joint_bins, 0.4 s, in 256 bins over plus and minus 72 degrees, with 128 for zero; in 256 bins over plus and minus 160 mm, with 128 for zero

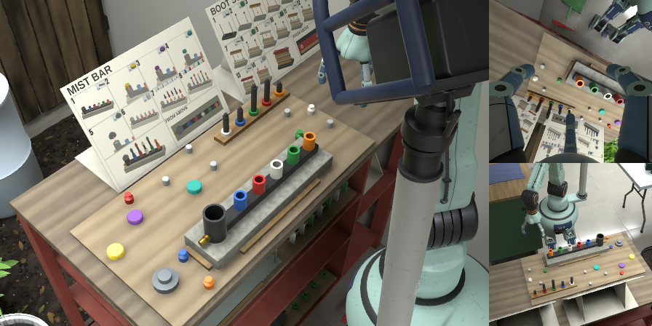R joints 38 3 110 4 61 -127, 318 -240 276, 0 -1 -100, 5 100 -1, 120, tips 0 -68 147, 59 34 147, -59 34 147. Torso joints 291. Base. Camera -176 682 1082, 46 -51 -73, -74 -67 0

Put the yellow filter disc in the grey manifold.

103 127 137 125 120 161 163 128 135 129 119 123 128 137 123 128 128 128 128 128
